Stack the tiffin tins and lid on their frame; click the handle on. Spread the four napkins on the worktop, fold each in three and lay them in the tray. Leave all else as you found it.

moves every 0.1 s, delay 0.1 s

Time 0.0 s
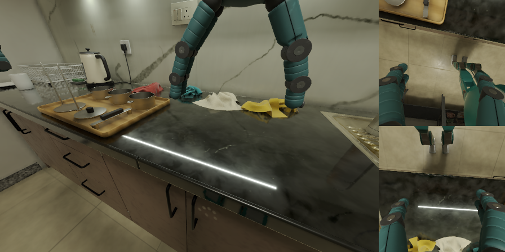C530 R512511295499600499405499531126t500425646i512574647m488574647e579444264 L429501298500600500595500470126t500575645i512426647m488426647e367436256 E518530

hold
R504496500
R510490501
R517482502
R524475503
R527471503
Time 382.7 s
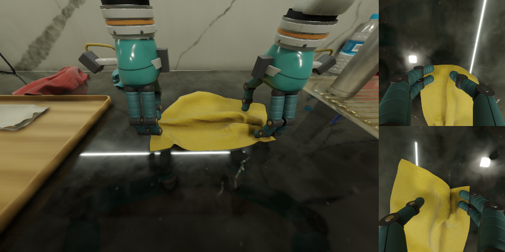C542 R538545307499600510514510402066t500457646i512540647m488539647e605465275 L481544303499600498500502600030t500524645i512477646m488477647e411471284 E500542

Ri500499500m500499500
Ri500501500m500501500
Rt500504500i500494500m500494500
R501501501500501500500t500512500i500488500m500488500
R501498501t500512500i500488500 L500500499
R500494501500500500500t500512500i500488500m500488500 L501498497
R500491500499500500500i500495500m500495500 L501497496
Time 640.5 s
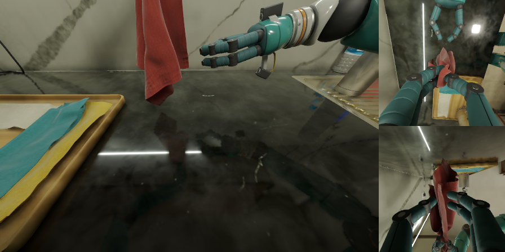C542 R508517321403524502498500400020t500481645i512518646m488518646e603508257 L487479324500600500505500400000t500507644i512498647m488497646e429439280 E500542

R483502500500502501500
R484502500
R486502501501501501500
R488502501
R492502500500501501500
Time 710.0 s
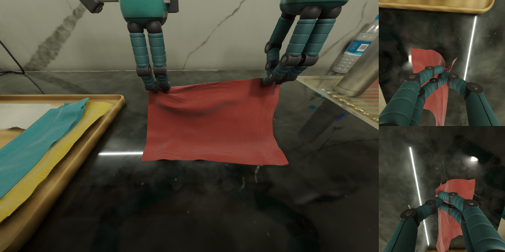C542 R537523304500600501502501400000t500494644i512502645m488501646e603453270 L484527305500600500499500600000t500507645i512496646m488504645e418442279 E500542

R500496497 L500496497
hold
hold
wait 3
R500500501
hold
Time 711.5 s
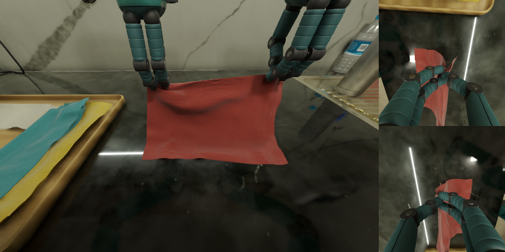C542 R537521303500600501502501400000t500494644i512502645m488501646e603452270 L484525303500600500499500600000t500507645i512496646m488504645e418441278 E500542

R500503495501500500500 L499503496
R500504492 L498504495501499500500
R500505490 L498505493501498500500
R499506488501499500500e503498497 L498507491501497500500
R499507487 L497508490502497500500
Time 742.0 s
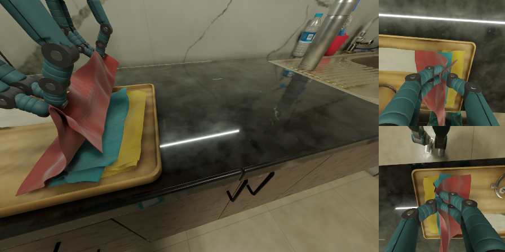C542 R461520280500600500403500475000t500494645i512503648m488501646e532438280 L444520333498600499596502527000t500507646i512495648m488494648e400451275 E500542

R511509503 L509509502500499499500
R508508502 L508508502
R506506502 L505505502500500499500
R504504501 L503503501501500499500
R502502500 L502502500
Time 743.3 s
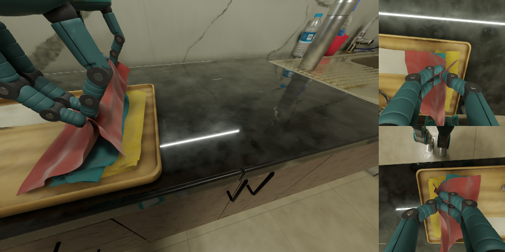C542 R466525282500600500403500475000t500494645i512503648m488501646e537440282 L450525334500600500596500528000t500507646i512495648m488494648e402453277 E500542

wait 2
R498501500 L499502500
R496503499e494499498 L498504499500501500500
R495504499 L496506499500502499500
R493505499 L494507499
R490506498 L492506499500501499500
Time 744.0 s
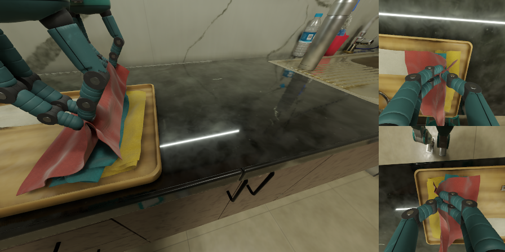C542 R465526281500600500403500475000t500494645i512503648m488501646e535440282 L449527334501600500596499527000t500507646i512495648m488494648e401454277 E500542

R487505497500500499500 L490505498500501499500
R486503496 L488503497500501499500
R486502495500500499500 L486502497500501499500
R486502496 L486502497501500498500
R486503497500500499500 L487503496
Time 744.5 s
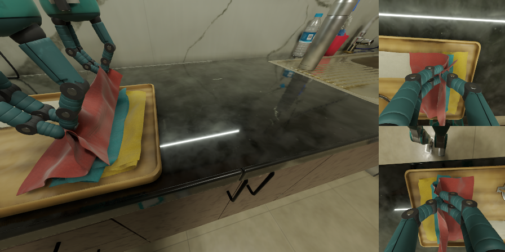C542 R458529279501600500403501475000t500494645i512503648m488501646e528444280 L443529332502600500597498525000t500507646i512495648m488494648e396455274 E500542

R486504497 L487504496
R486504496 L487504497500500499500
R486505496501500499500 L487505497
R486506497 L487506497
R487507497e485505492 L488508497500500499500
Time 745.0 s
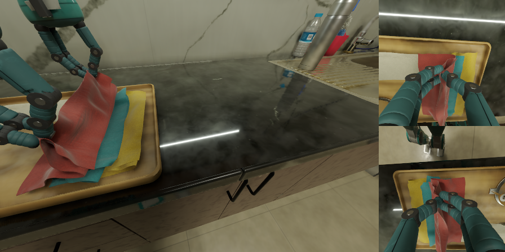C542 R451531277503600500403503474000t500494645i512503648m488501646e519447277 L435531330505600501597495525000t500507646i512495648m488494648e390456270 E500542

R488508497500500499500 L489509497
R489509497 L489509498500500499500
R490511497 L490510498
R490511498 L490510498
R490511498501500499500 L491510498
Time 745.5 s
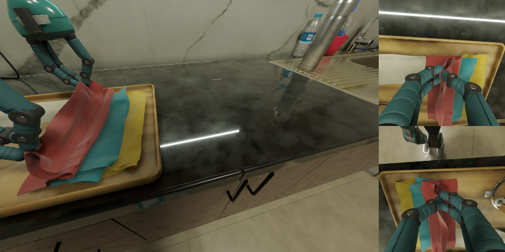C542 R445535276505600500403505474000t500494645i512503648m488501646e512452273 L430536329506600501597494525000t500507646i512495648m488494648e387459267 E500542

R491512497 L492512498
R492512498 L493512498501500499500
R494511499 L494510498
R496510498 L495509499500500500500
R497507499 L497507499
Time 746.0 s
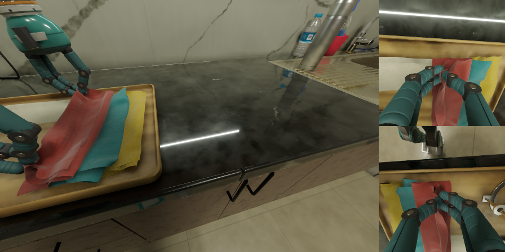C542 R439542275506600501404506474000t500494645i512503648m488501646e506458269 L425542328507600502596493525000t500507646i512495648m488494648e384461265 E500542

R498505499 L499505500
R499502500 L499502500
hold
hold
R500500500
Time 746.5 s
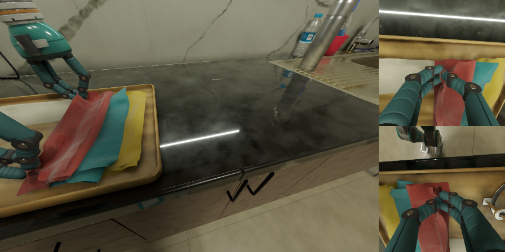C542 R438544274505600501404506474000t500494645i512503648m488501646e505460268 L424545327507600501597493525000t500507646i512495648m488494648e384462265 E500542

hold
hold
hold
R500500499
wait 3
L501499500
L501498500
L502497500
R501500500 L502496501
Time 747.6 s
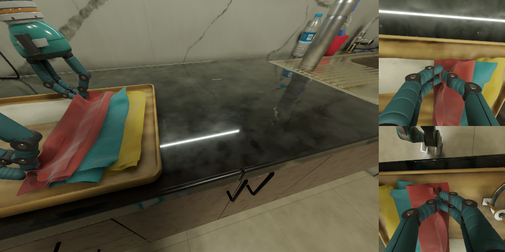C542 R438544274505600501404506474000t500494645i512503648m488501646e505460268 L424544327507600501597493525000t500507646i512495648m488494648e384462265 E500542

R501500500500501500500 L503497501
R501500501 L505498501501500500500
L506499502
L507501502
L505502501
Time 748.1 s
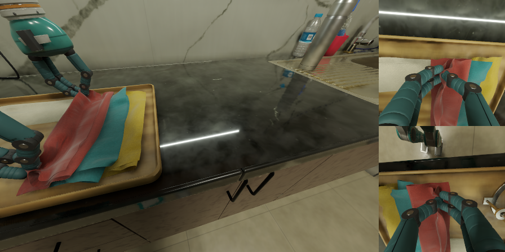C542 R439544274505600501403506475000t500494645i512503648m488501646e506460269 L426543328507600502596493525000t500507646i512495648m488494648e385462266 E500542

R501500500 L503503501
L502503501
L501503500
hold
hold
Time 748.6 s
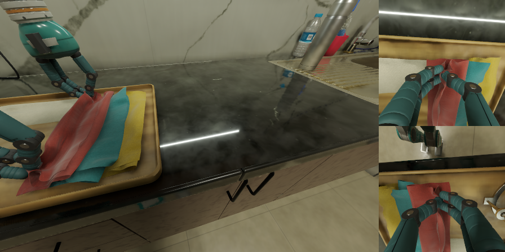C542 R439544274505600501403506475000t500494645i512503648m488501646e506460269 L428544328507600502596493525000t500507646i512495648m488494648e386463267 E500542

hold
hold
R500499501 L501498500
R501498501500500501500 L501496501e502495502
R502496501 L502494501
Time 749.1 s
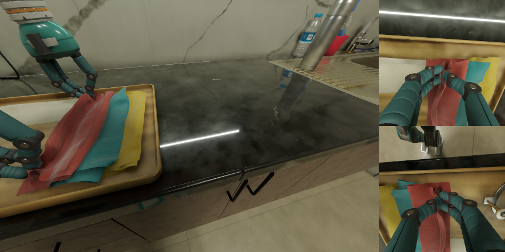C542 R439544274505600501403505475000t500494645i512503648m488501646e506460269 L428544328507600502596493525000t500507646i512495648m488494648e386462267 E500542

R502495500 L503493500499500501500
R502493501 L504491500
R503492501e503491501 L504490501
R504492501e503491502 L505490501500500501500
R504493501e504493503 L506490501
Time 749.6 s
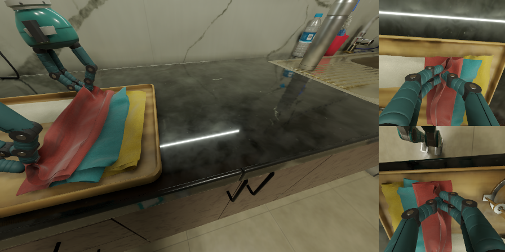C542 R441540275505600501403505475000t500494645i512503648m488501646e508457270 L430539329506600501597494525000t500507646i512495648m488494648e387460268 E500542

R505493502e505494503 L507491501499500501500
R505492502 L507491502
R505493501 L507491502500501501500
R505494501 L507492501
R506494501500500501500 L508491502500500501500
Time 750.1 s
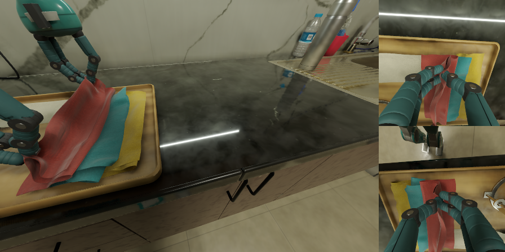C542 R443537276505600501403505475000t500494645i512503648m488501646e510453272 L434534330504600501597496525000t500507646i512495648m488494648e390457269 E500542

R506494501 L508492502
R505495502 L508494502499500501500
R505496501499500500500 L507495502
R504497501 L505497501500500501500
R502498501 L503498501
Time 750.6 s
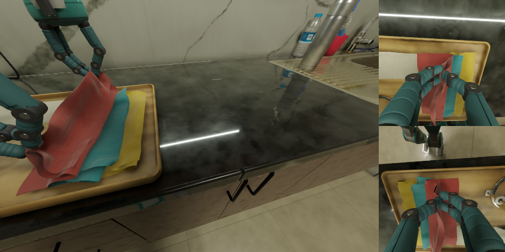C542 R446534276503600501403503475000t500494645i512503648m488501646e514450274 L438530331502600500597498525000t500507646i512495648m488494648e393456272 E500542

R501499500500500501500 L502499500
hold
hold
hold
R499501500500500499500 L498501500
R498503500 L496502499
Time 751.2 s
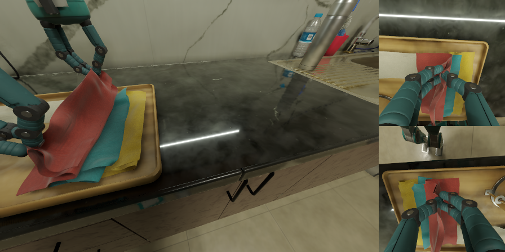C542 R447533276502600501403503475000t500494645i512503648m488501646e515450275 L439530331502600500597498525000t500507646i512495648m488494648e394455272 E500542

R496504499 L494504499500500499500
R495505498500500499500 L493506499
R494506498 L492508498500500499500
R494506499501500499500 L491509498501500499500
R494507499 L491510498501499498500
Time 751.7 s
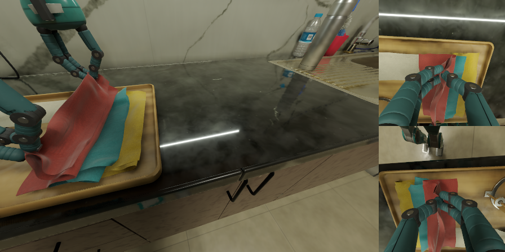C542 R444536276504600501403504475000t500494645i512503648m488501646e512452273 L435533330503600500597497525000t500507646i512495648m488494648e391457271 E500542

R494508499 L491510498
R494509498 L492510498501500498500
R495508498 L492511499501500498500
R495508498 L492511499500500498500
R495509499 L493511498500500498500
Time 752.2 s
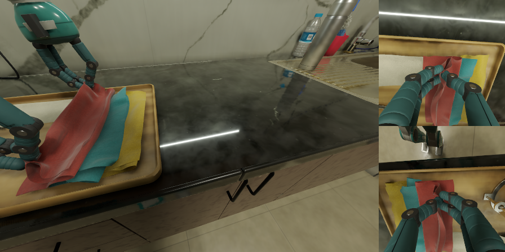C542 R441540275505600501403505474000t500494645i512503648m488501646e509456271 L431539329506600502596493526000t500507646i512495648m488494648e387459268 E500542

R496508500 L494510498
R497507499500500499500 L496508500
R498505500e495501496 L497506500
R499503500 L498505499
R499501500 L499503499
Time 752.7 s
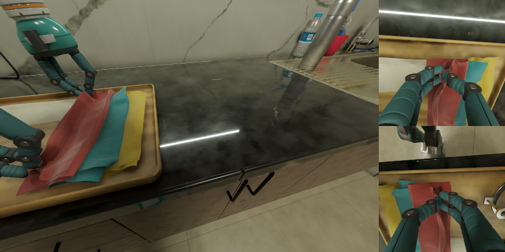C542 R439544275506600501403506474000t500494645i512503648m488501646e506459269 L428543329508600502596492526000t500507646i512495648m488494648e386462267 E500542

hold
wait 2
Rt500514492i500486492m500492495 L499500500t500484491i500514493m500514493
R499501499500501501500t500504496i500498496m500502498 L497501500t500496496i500503496m500503496
R498501499t500492500i500510499m500513501 L495501499t500509499i500490498m500490498
R498500499499500502500t500487501i500514499m500517501 L494500499t500514500i500485499m500486499
